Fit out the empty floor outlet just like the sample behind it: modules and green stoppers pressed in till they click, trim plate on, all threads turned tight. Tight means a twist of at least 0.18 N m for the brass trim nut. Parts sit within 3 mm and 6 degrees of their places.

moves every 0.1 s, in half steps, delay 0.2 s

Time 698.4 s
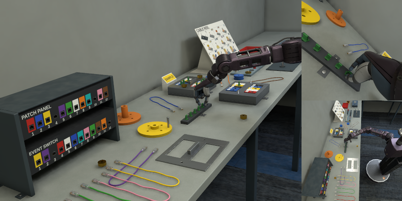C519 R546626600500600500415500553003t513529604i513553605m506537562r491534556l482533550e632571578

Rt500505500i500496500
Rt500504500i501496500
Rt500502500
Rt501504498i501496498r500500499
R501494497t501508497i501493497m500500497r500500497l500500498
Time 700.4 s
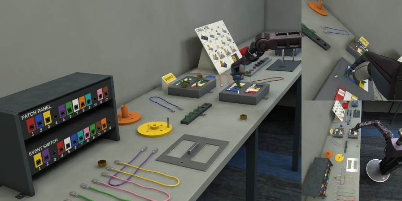C519 R592609624497600502420496560000t513535604i513547606m506537554r492535549l482534544e672563585

R591512545501504502500
R560522529
R532528515
R509522504
hold
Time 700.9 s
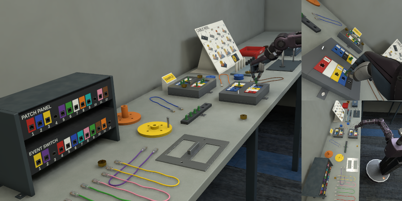C519 R613612635495600503422495562000t513535604i513547606m506537554r492535549l482534544e688560582

hold
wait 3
R496500497
hold
hold
hold
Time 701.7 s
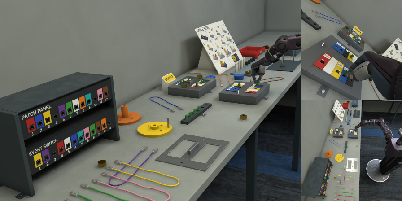C519 R614615635496600503422495562000t513535604i513547606m506537554r492535549l482534544e688560582

R503502496501494502500
R504504495500488504500
hold
R501502497501496502500
R499504498
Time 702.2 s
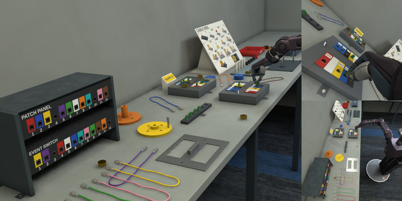C519 R614615635494600503419493558000t513535604i513547606m506537554r492535549l482534544e688560582

R498506496
R501508497
R500508496
hold
R499506498
